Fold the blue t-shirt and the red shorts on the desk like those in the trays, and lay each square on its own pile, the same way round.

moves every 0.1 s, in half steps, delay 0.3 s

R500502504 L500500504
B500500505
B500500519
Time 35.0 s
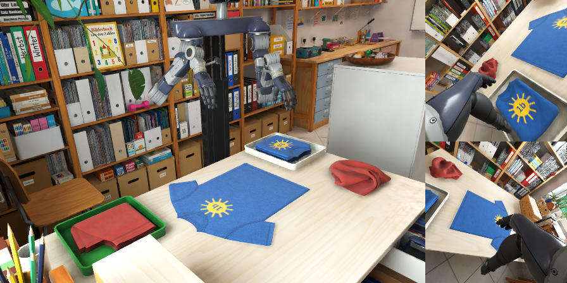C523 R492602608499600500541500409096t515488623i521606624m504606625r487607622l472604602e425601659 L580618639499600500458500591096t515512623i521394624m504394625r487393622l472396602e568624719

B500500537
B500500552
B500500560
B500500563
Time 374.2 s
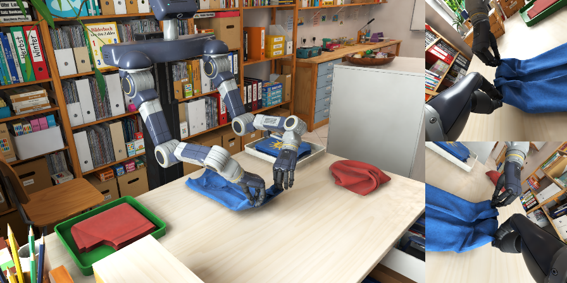C523 R528660494509600502593491535000t512544625i518554625m504555627r487547622l473549609e450630539 L555659517496600492547509588000t514462625i522450626m506450627r487453622l472451609e528627606

R477470526 L477470526
R477472526500498500500 L477470526501502502500
R477472528 L477472528
R477472528 L477474528500502500500
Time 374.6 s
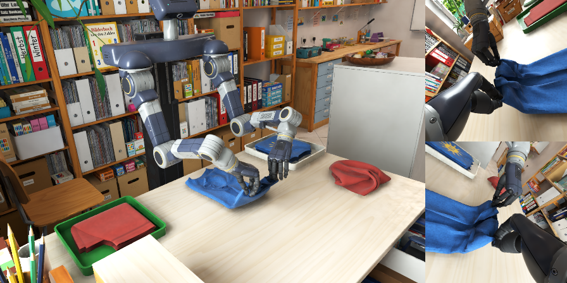C523 R524652499509600502592491537000t512544625i518554625m504555627r487547622l473549609e448631541 L551652522496600492549509587000t514462625i522450626m506450627r487453622l472451609e526630609

R475474529500498500500 L475474529
R475476529 L475476529500502500500
R476478527 L476478527
R479482525 L477482524
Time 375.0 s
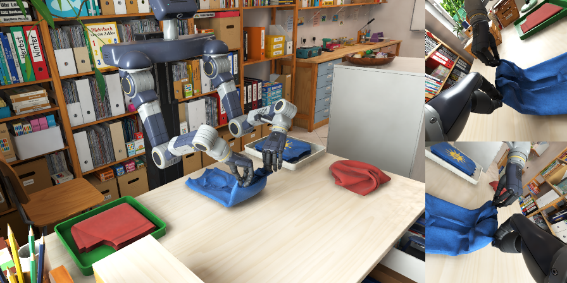C523 R519646504509600502592491538000t512544625i518554625m504555627r487547622l473549609e446633543 L547645528496600492549509586000t514462625i522450626m506450627r487453622l472451609e524631611

R484488520501498502500 L481488519
R487492514 L487492514500502500500
R493496508 L493496508
R496500505
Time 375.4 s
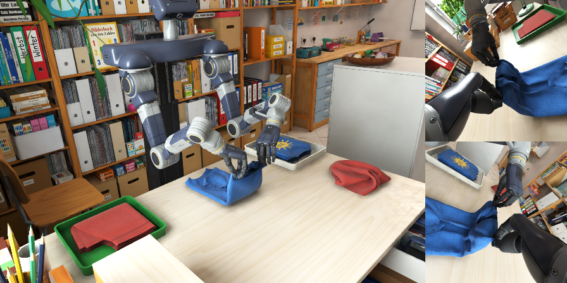C523 R515641509509600502592491539000t512544625i518554625m504555627r487547622l473549609e444635545 L542641533496600492550509586000t514462625i522450626m506450627r487453622l472451609e522633614

hold
hold
hold
hold
L497502504
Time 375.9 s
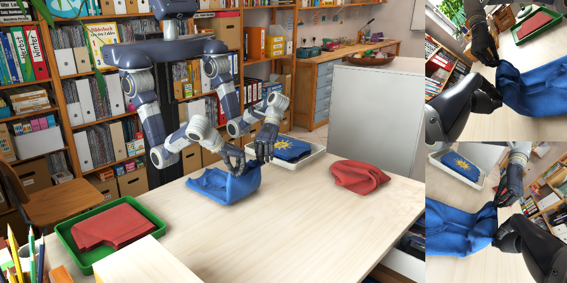C523 R514640511508600503592491539000t512544625i518554625m504555627r487547622l473549609e444635546 L541640534496600492551509586000t514462625i522450626m506450627r487453622l472451609e522634614

R497502504 L496504505
L496504505
hold
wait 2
B499500500
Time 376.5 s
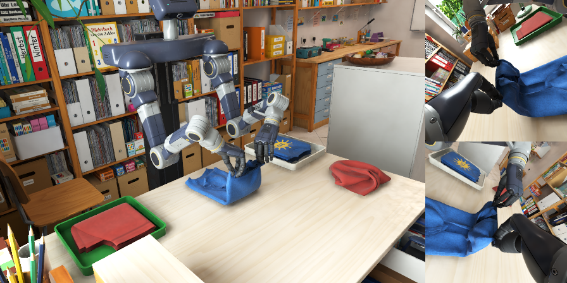C523 R514640511508600503592491539000t512544625i518554625m504555627r487547622l473549609e443635546 L541640534496600492551509586000t514462625i522450626m506450627r487453622l472451609e521634614

B491500500
B478500500
L492498506500500500500 B462501500
L490496510 B451501500
B445501500
B446501500
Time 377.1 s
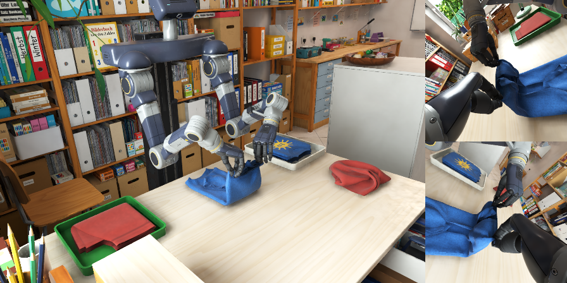C523 R513641512508600503592492539000t512544625i518554625m504555627r487547622l473549609e441635549 L540641535495600492551509586000t514462625i522450626m506450627r487453622l472451609e518634618

B452501500
B463501500
B477501500
hold
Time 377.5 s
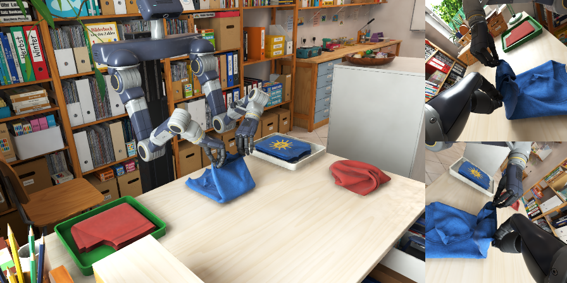C523 R495640532508600502591491539000t512544625i518554625m504555627r487547622l473549609e425635566 L522640555496600492551509586000t514462625i522450626m506450627r487453622l472451609e503634635

hold
hold
hold
hold
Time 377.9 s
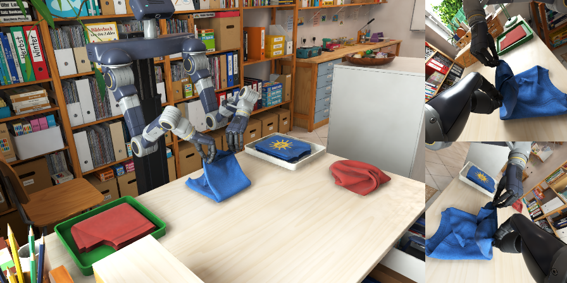C523 R488640540508600503592491539000t512544625i518554625m504555627r487547622l473549609e418635574 L515640563495600492551509586000t514462625i522450626m506450627r487453622l472451609e496634643

hold
hold
hold
hold
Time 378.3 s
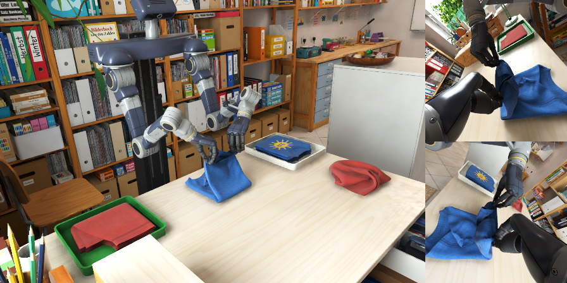C523 R489640539508600503592491539000t512544625i518554625m504555627r487547622l473549609e419635574 L516641562495600492551509586000t514462625i522450626m506450627r487453622l472451609e497634643

hold
R496500505 L496500505
hold
R493506508 L493506508
